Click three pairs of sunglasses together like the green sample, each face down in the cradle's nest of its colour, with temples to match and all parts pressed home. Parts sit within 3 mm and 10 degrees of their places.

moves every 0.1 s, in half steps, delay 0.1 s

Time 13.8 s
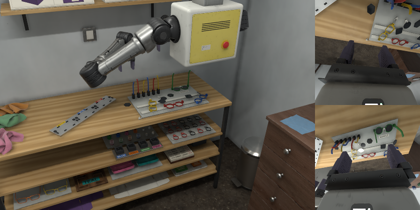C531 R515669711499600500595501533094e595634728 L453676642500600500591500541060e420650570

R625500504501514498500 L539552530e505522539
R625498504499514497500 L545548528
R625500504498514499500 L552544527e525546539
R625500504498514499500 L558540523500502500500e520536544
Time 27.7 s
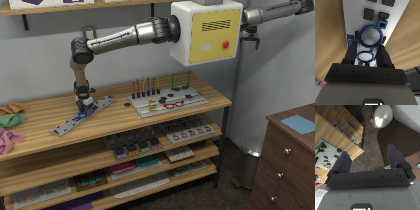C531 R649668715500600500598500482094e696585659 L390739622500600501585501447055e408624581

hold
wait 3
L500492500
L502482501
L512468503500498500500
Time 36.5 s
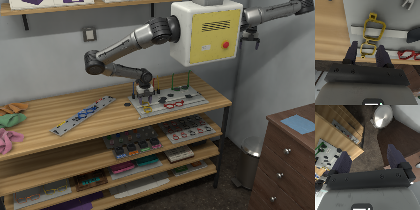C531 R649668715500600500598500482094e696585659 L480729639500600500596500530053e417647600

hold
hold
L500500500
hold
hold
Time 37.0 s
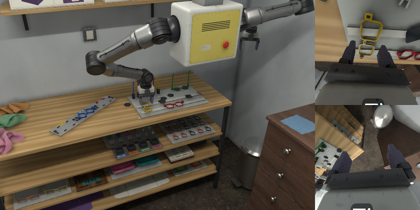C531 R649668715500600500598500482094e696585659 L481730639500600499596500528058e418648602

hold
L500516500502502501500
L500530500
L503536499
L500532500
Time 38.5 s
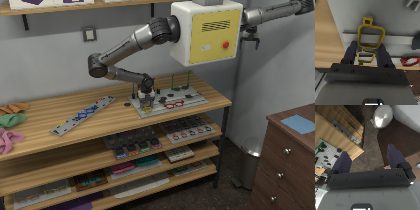C531 R649668715500600500598500482094e696585659 L481738640500600500596500527053e420652602

L500500500500500500495
hold
hold
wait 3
L500492500
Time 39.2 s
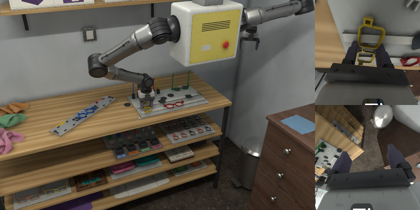C531 R649668715500600500598500482094e696585659 L481738640500600500596500527049e420652602

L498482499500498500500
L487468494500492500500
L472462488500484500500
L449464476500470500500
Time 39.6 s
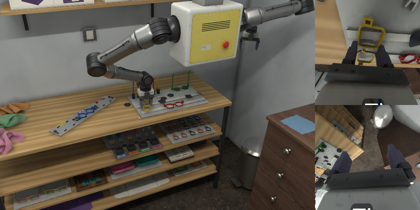C531 R649668715500600500598500482094e696585659 L480733639500600500595500531049e419650601

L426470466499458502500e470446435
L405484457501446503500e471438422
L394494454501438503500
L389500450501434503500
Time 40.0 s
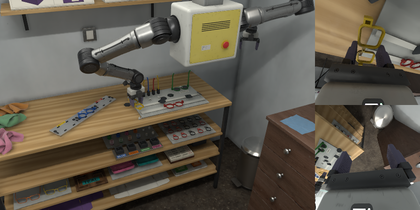C531 R649668715500600500598500482094e696585659 L463728631498600501580501560049e413640588

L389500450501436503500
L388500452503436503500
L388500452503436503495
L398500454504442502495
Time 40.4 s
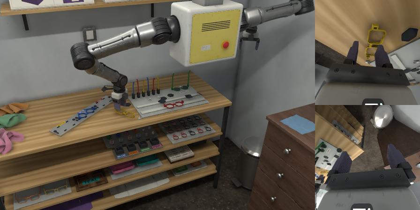C531 R649668715500600500598500482094e696585659 L440728621497600501543501590044e410627571

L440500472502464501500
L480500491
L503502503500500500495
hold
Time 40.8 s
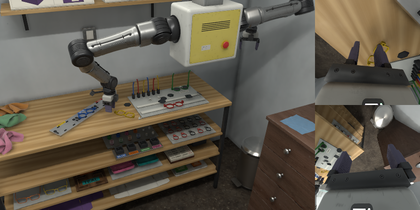C531 R649668715500600500598500482094e696585659 L429728616496600501522500598035e411621565

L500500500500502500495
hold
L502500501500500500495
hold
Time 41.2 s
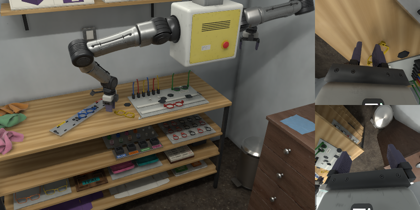C531 R649668715500600500598500482094e696585659 L429728616496600501523500597025e411621565

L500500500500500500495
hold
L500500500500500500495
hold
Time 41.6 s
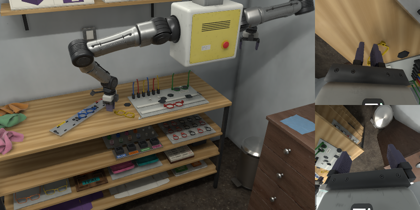C531 R649668715500600500598500482094e696585659 L429728616496600501523500597015e411621565

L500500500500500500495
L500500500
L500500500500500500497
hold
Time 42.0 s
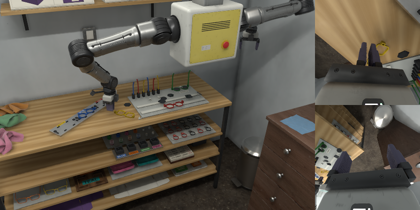C531 R649668715500600500598500482094e696585659 L429728616496600501523500597005e411621565

L500500500500500500540
L506500502500502500540
L513500506500504500540
L528500512499508497540
L544500519499512497540
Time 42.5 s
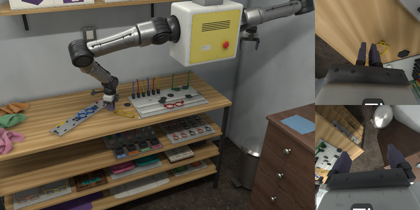C531 R649668715500600500598500482094e696585659 L430728617496600501524500597016e411622565

L558502527499518497533
L568506529500520496500
L562514527498518495500
L550522521499514497500
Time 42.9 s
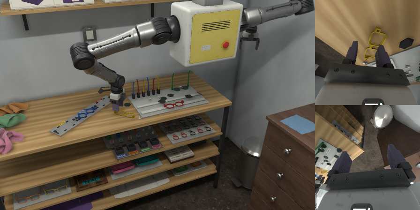C531 R649668715500600500598500482094e696585659 L441729622499600501535500594052e411627570

L531524514498510499500
L513522506
L502514501
hold
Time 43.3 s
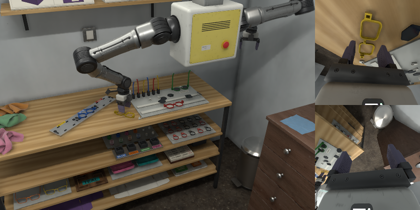C531 R649668715500600500598500482094e696585659 L449733625500600499542501591058e412634575

L500502500
hold
hold
L500502500
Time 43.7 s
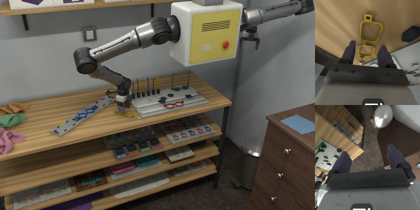C531 R649668715500600500598500482094e696585659 L448734625500600499542501591058e412634575

L502514501
L504530502503498499500
L504536502
L500532500
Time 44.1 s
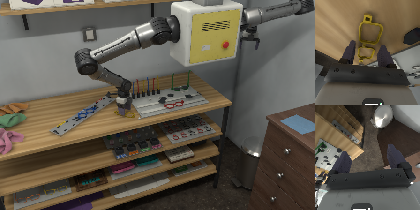C531 R649668715500600500598500482094e696585659 L449738625500600500541500591058e413636576

L500518500
L500506500
hold
hold
L500500500500500500495
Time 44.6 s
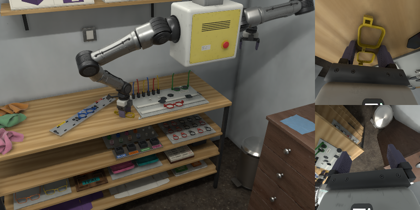C531 R649668715500600500598500482094e696585659 L449742625500600501541499591058e414639577

hold
hold
L500500500500500500495
hold
L500500500500500500495
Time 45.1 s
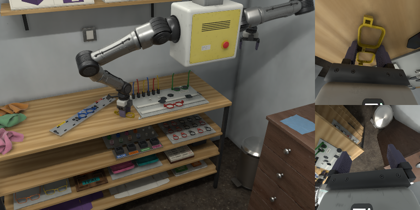C531 R649668715500600500598500482094e696585659 L449742625500600501541499591049e414639577

hold
hold
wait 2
L500494500500500500505e496492505
L500486500
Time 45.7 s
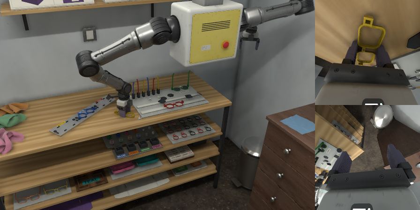C531 R649668715500600500598500482094e696585659 L449741625500600501541499591049e414639577

L499478502
L498474499
L500476500
L500484500
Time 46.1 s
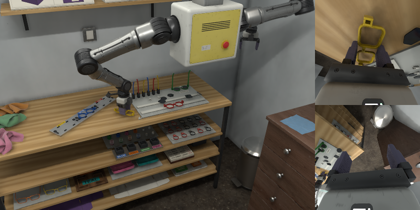C531 R649668715500600500598500482094e696585659 L449737625500600501541499591048e412636577

L500492500
hold
hold
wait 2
L500492500
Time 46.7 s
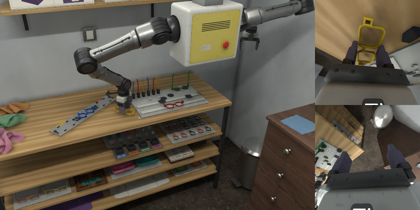C531 R649668715500600500598500482094e696585659 L449735625500600501541499591048e412635576

L498482499500498500500
L485474494500492500500
L467470486499484502500
L438474473499470502500
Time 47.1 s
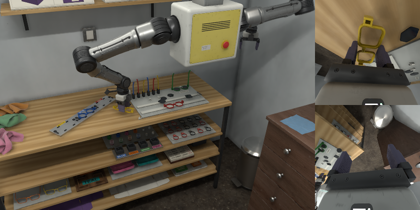C531 R649668715500600500598500482094e696585659 L447731624500600500538500593048e411632574

L416482462501458503500
L399492452501448503500
L391496451501444503500
L387500449503442503500
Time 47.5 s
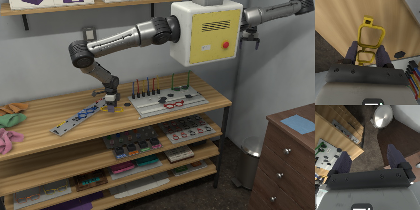C531 R649668715500600500598500482094e696585659 L429728616498600500506500600048e411622565

L387500449502442505500
L388500447502442505500
L387500449503442503500
L386500451505442504500
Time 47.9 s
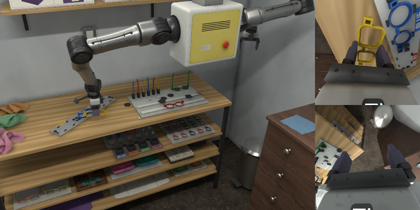C531 R649668715500600500598500482094e696585659 L405728605495600501464498593048e411615559

L389500450505444504500
L395500450503446503500
L404500456503450503500
L417506464504458502500
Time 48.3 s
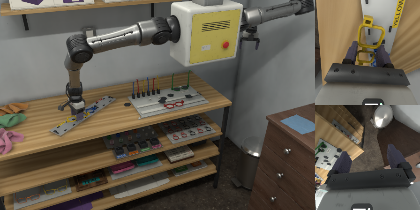C531 R649668715500600500598500482094e696585659 L382728594493600501430494571048e412613558

L436514472504466502500
L457520479501478503500
L475524487501486503500
L489522495
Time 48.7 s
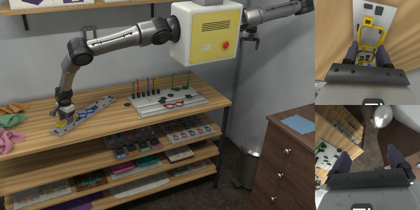C531 R649668715500600500598500482094e696585659 L370731589491600501416492554048e411617560

L496516498
hold
hold
hold
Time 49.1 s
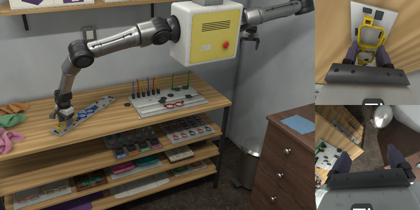C531 R649668715500600500598500482094e696585659 L369734588491600502416491553048e412621562

L500500500
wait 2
L500506500e499500508
L498512499
L497514501
L501516498498500499500
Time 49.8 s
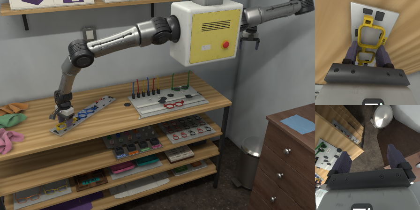C531 R649668715500600500598500482094e696585659 L369735588491600502416491553048e411621563

L504510500
L506504502
L504502502500500496500
L502504501498500490500
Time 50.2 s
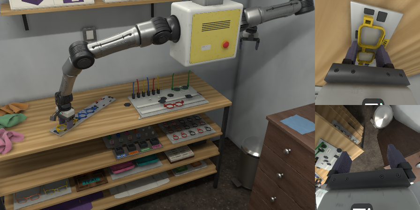C531 R649668715500600500598500482094e696585659 L369737588491600501416492553048e411623564

L500506500497500488500
L498506499498500488500
L498504499499500493500
hold
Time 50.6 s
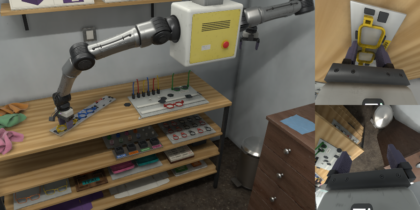C531 R649668715500600500598500482094e696585659 L369738588499600500415499553048e412626566

hold
hold
L500502500500500500510
L500502500500500500508
hold
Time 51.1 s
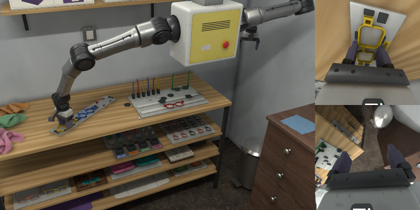C531 R649668715500600500598500482094e696585659 L369738588500600499415500553048e412626566

hold
L500500500
hold
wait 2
L500496500
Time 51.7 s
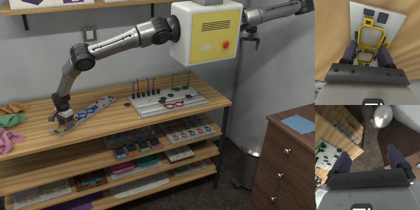C531 R649668715500600500598500482094e696585659 L369739588500600499415500553056e412626566

L500488500
L506474502
L517460505500502500500
L538456514500504500500
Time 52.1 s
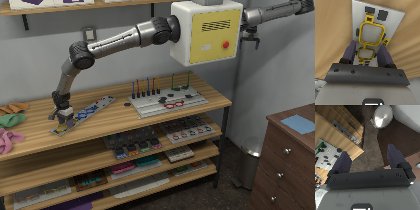C531 R649668715500600500598500482094e696585659 L370735589500600499415500553056e411624565

L564464523501506498500
L590476534501510498500
L607490540500512500500
L617498542500512500500
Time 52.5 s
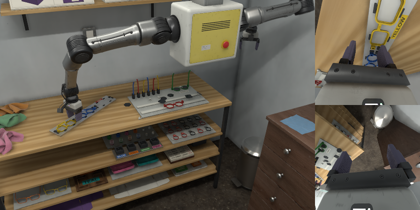C531 R649668715500600500598500482094e696585659 L385728594500600499419500558056e411614559

L621502542501514498500
L621500543501514498500
L618500545500512500500
L618500545500512500500
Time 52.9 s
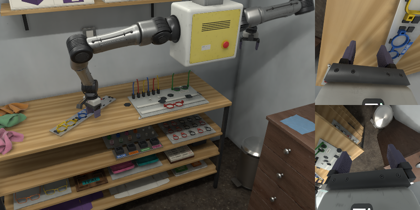C531 R649668715500600500598500482094e696585659 L410728603500600499425500566056e412613558

L621502543501514498500
L619500543501514498500
L618500545500512500500e498548540
L616500544500512500500
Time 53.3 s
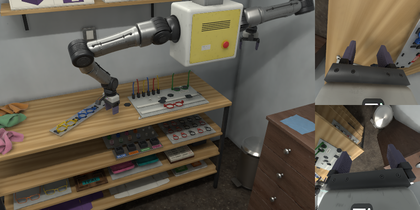C531 R649668715500600500598500482094e696585659 L435728613500600500431500573056e411620562

L614500545500514500500e509570539
L616500539500514500500e524590521
L618502540501512498500e537604516
L619502543501512498500e547610522
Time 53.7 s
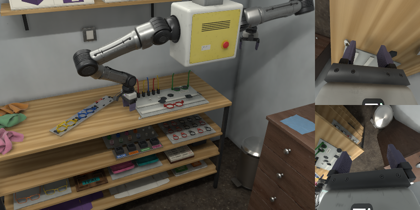C531 R649668715500600500598500482094e696585659 L460728622500600500439500579056e413635570

L618500545500512500500e556612533
L619500543500514500500e566610539
L621500543500514500500e584616532
L620500545500514500500e609620521
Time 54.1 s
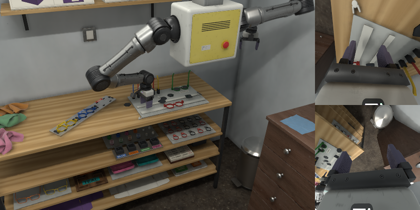C531 R649668715500600500598500482094e696585659 L484728631500600500446500584056e425658576

L621500543500512500500e630620511
L618500540500512500500e639604510
L611500540500512500500e623580529
L598502536500512500500
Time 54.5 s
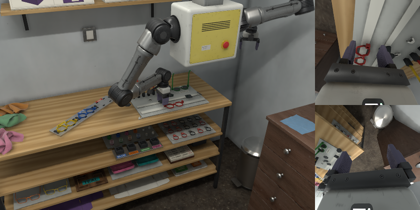C531 R649668715500600500598500482094e696585659 L509728640500600499454501589056e450682579

L576506531502510501500e578536532
L554508521e567526512
L534510508501502498500e542514503
L515508505500502500500
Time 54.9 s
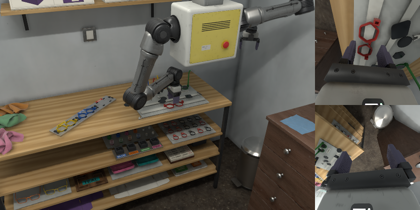C531 R649668715500600500598500482094e696585659 L525729646500600500459500591056e468691586

L503504503500502500500
hold
hold
hold
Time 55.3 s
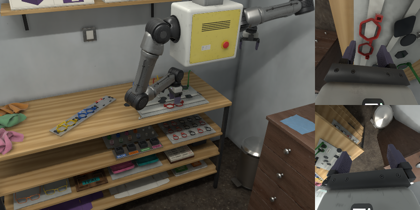C531 R649668715500600500598500482094e696585659 L526730646500600500460500592056e471692586

hold
L498516499500500500497
L499532497
L499538497
L501532498
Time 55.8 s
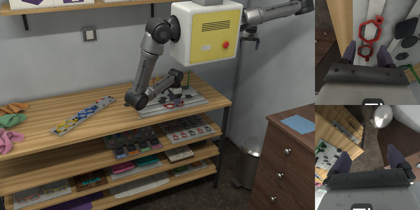C531 R649668715500600500598500482094e696585659 L525733646500600500460500592055e471692586

L500520500
hold
hold
hold
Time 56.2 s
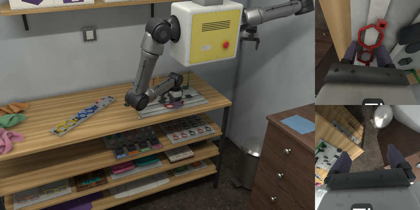C531 R649668715500600500598500482094e696585659 L525738646500600500460500592053e471692585

hold
hold
L500500500500500500495
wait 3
L500500500500500500495
hold
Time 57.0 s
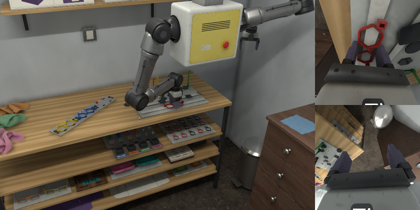C531 R649668715500600500598500482094e696585659 L525738646500600500460500592045e471692585

L500500500500500500495
hold
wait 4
L500492500
L498482499500502500500
